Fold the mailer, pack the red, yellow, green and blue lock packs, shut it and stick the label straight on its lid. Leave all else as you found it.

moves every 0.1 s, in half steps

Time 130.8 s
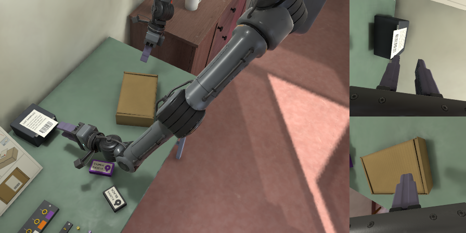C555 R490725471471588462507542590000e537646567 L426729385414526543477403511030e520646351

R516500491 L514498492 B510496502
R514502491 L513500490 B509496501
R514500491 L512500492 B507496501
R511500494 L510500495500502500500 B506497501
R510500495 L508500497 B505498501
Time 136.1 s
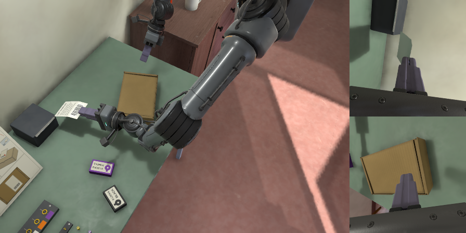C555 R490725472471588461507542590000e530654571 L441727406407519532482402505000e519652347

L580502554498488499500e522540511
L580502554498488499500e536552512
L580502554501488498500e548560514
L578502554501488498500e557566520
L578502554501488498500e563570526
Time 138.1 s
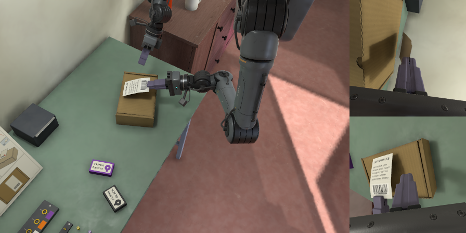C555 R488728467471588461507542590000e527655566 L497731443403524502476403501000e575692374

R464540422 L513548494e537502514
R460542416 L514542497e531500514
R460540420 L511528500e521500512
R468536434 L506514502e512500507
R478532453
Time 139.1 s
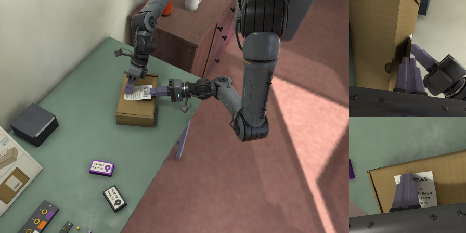C555 R476744442471588461507542590000e521662538 L499740443403524502476403501000e582692378

hold
R502512501
L501500498500500500516
L501498498
L501494498e511498500
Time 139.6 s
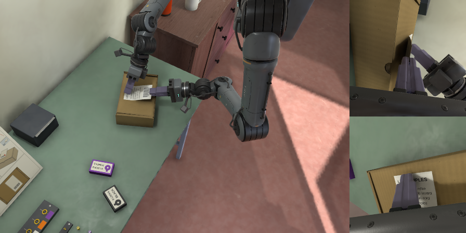C555 R476744442471588461507542590000e521663538 L499740443403524502476403501000e582692378

L501492498e519496501
L503492499e517496500
L503494499
hold
hold
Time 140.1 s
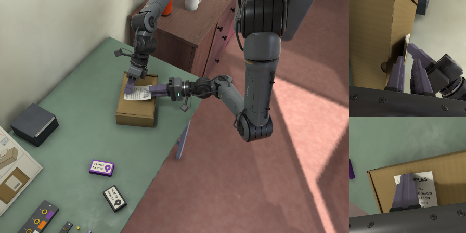C555 R476744442471588461507542590000e521662538 L499739443403524502476403501016e585691378

hold
L522496500e526494499
L543494495e550488498
R502512501 L554492482e564478490
R502510501 L552488464e568468479
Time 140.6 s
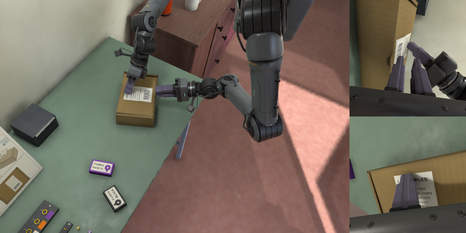C555 R476744442471588461507542590000e521663538 L507738441403524502476403501016e594689377

R504498501 L552486443e561458459
R508486501 L549484429e539454442
R522482498 L537486437e521462446
R533484498 L523490457
R538496502 L510496480
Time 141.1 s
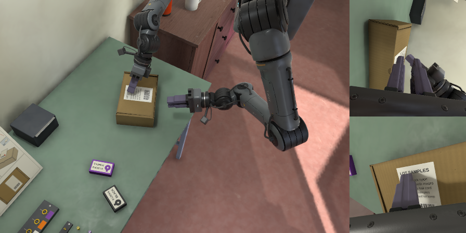C555 R481741442471588461507542590000e522663541 L518734426403524502476403501016e604679365

R536504501 L505500493
R524512499
R509518499
R500520500
R500518500
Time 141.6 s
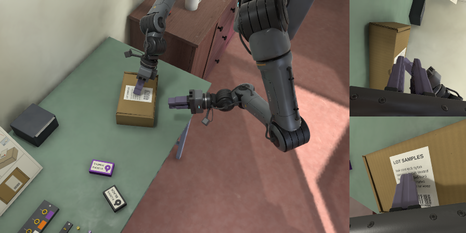C555 R486744442471588461507542590000e524665541 L519734425403524502476403501016e604678364

R500514500
hold
L500500500
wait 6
R502510501
R502498501
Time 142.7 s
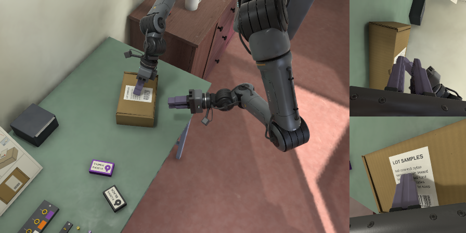C555 R486744442471588461507542590000e524665542 L518734425403524502476403501016e604678365

R506486500
R522482500
R535484498
R539494498
R537504499
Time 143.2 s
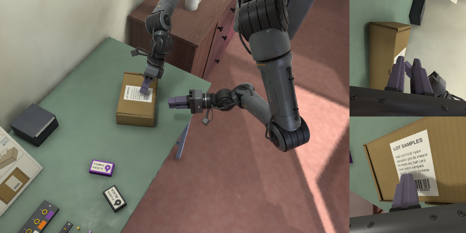C555 R493741442471588461507542590000e525665544 L519734425403524502476403501016e604678364

R523512500
R508518501
R500520500
R501520498
R501512498
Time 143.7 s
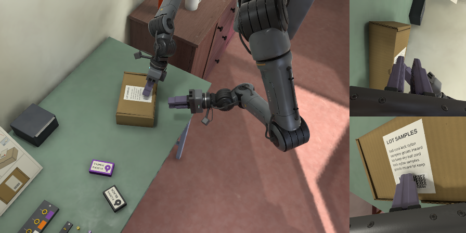C555 R495744442471588461507542590000e526667544 L518734426403524502476403500016e604678365

hold
hold
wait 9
R501486503500500500540 L497494480500500500540
R502462511500500500540 L492486458500500500540
R506442534500500500540 L491480441500500500540
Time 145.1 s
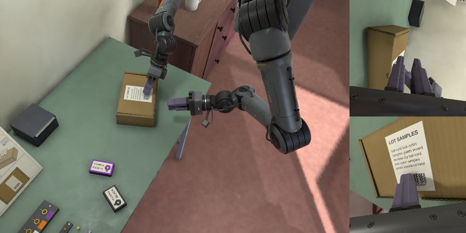C555 R496741443471588461507542590001e526666546 L518732421403524502476403501018e603676361

R510438562500500500540 L487476433500500500540
R513448582500500500540 L487476428500500500527
R515460587500500500529 L486476430
R517464590 L489480444
R515466587e528462582 L494486461
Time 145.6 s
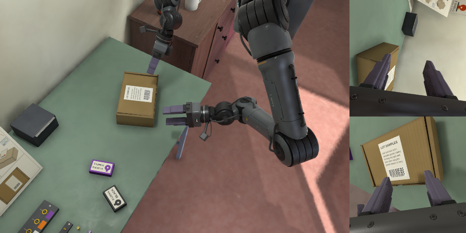C555 R499728462471588461507542590059e531659567 L515726404403524502476403501060e599665346

R513474572 L496494481
R509482549
R504492523
hold
hold
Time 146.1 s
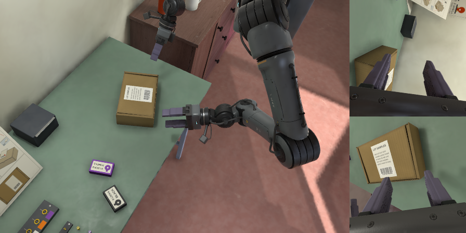C555 R501723476471588461507542590059e535654577 L514725401403524502476403500060e598664344

R501500498
hold
hold
hold
hold
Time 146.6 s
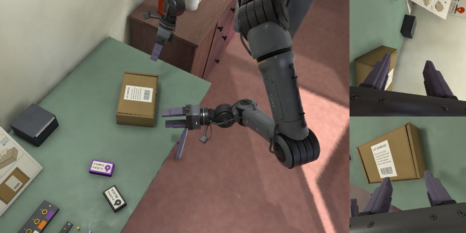C555 R501723476471588461507542590059e535654577 L514725401403524502476403501060e598664344

hold
hold
hold
hold
hold
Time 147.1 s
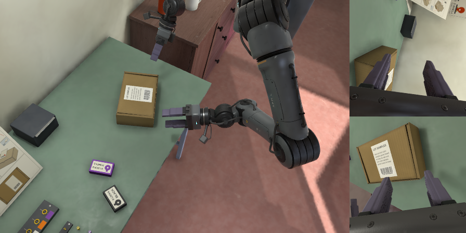C555 R501723476471588461507542590059e535654577 L514725401403524502476403501060e598664344

done
